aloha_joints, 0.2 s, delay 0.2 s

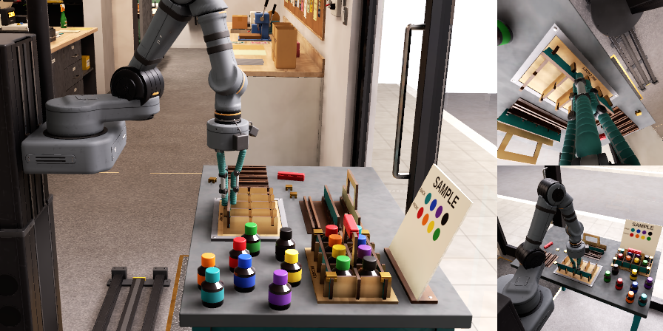R joints -21 45 24 140 -4 19 61, 434 -46 64, 1 0 -100, -100 1 -1, 11. Torso joints 808. Base. Camera 442 -1533 620, 3 95 -30, 100 -2 2
[-0.365, 0.792, 0.420, 2.438, -0.070, 0.323, 1.057, 0.09, 0.808, 0.000, 0.000, 0.000]

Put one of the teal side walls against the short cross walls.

[-0.438, 0.897, 0.495, 2.406, -0.052, 0.273, 1.033, 0.00, 0.807, 0.000, 0.000, 0.000]
